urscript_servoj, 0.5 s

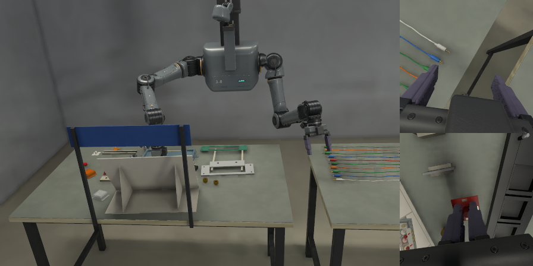R joints 85 43 -106 71 -71 3 28, 558 -364 60, -1 0 -100, -100 -1 1, 13. L joints 19 6 21 105 -6 -100 4, 554 435 150, 39 15 -91, 34 -94 0, 94. Torso joints 427. Base. Camera 2129 104 958, -90 -14 -40, -12 99 -7
servoj([1.4882, 0.7558, -1.8522, 1.2371, -1.2378, 0.0561, 0.4911]) # right
rq_move(220) # right
servoj([0.3296, 0.1003, 0.3631, 1.8264, -0.0990, -1.7367, 0.0646]) # left
rq_move(0) # left
set_torso([0.427])
set_base([0.000, 0.000, 0.0000])

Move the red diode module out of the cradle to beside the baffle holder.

servoj([1.4265, 0.7143, -1.8592, 1.1614, -1.1784, 0.0487, 0.4699]) # right
rq_move(238) # right
servoj([0.3305, 0.0993, 0.3648, 1.8263, -0.0994, -1.7371, 0.0628]) # left
